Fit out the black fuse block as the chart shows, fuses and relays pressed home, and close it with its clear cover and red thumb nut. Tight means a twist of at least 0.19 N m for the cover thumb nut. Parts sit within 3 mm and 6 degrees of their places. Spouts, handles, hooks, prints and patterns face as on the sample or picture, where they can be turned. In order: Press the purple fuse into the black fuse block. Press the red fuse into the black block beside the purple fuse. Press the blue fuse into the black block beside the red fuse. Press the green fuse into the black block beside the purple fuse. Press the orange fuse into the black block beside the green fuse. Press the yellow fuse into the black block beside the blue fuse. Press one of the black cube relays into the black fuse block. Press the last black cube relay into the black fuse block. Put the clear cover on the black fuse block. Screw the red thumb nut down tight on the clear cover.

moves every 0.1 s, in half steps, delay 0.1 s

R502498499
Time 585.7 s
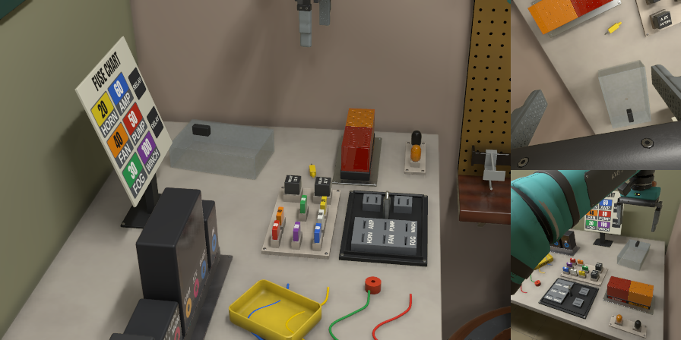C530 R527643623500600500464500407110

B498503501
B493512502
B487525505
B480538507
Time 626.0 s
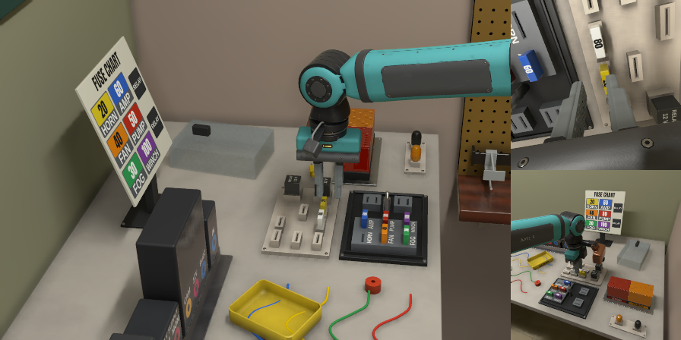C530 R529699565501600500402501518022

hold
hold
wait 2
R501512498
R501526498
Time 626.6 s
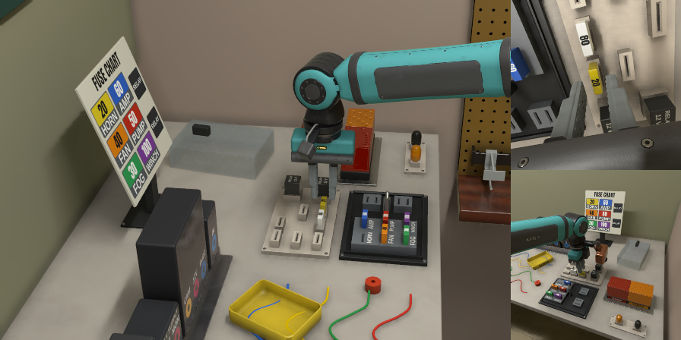C530 R527701566500600500402500518022

R501534498
R501534498
hold
R502512499
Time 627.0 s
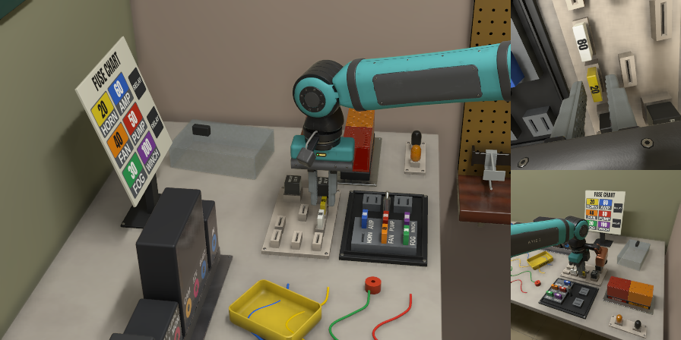C530 R527704566500600500402500518022

hold
R502500499499500502478
hold
hold
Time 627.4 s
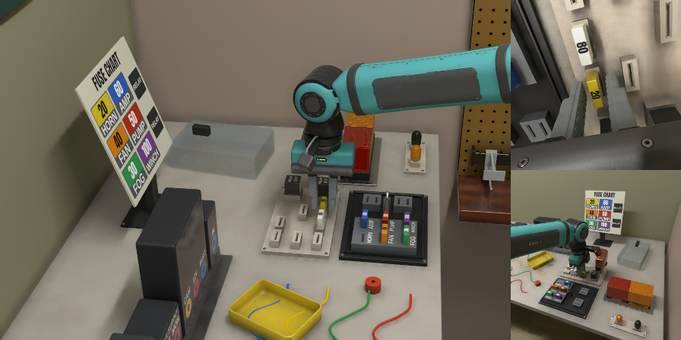C530 R527707566500600500402500518020

hold
R502496499
R502482499
R503464497
R513442483
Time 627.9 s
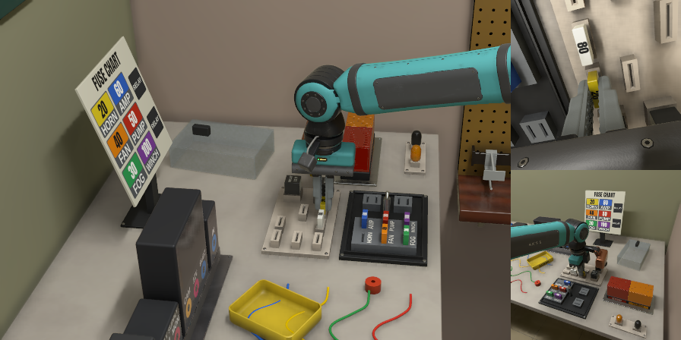C530 R527707566500600500402500518008

R525430466
R546438437
R563454414
R571478402
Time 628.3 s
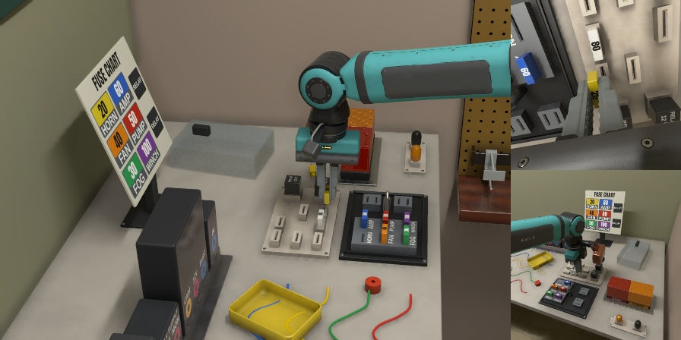C530 R529699564499600500402500518008

R570498404
R559516420
R546530437
R531536459
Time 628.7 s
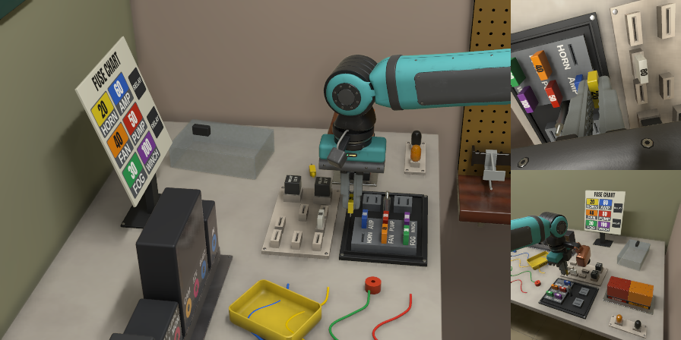C530 R539696549499600500402499518008

R518536476
R510524488
hold
hold
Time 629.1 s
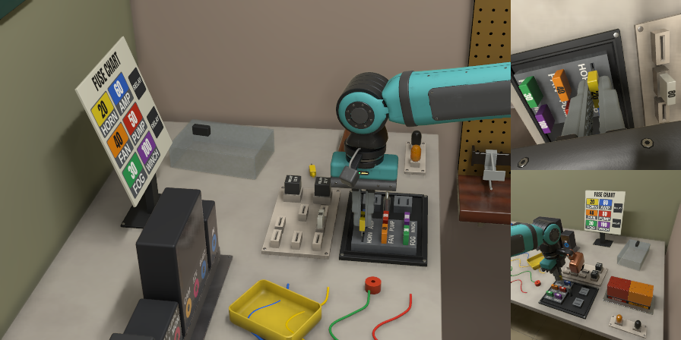C530 R543702544500600500402500518008

hold
hold
R502504501
R502508501
R502516501
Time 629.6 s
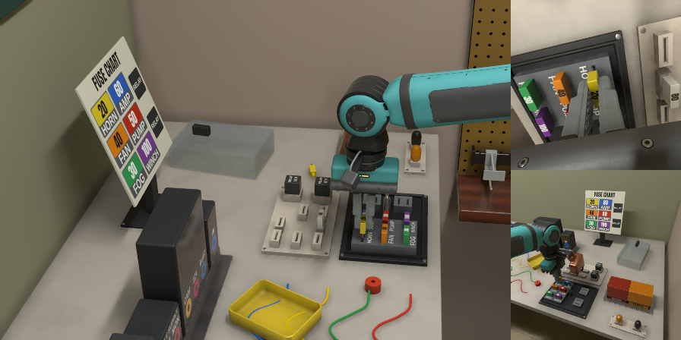C530 R543703543500600500402500518008

R501522498
R502528499
R502532499
R502536501
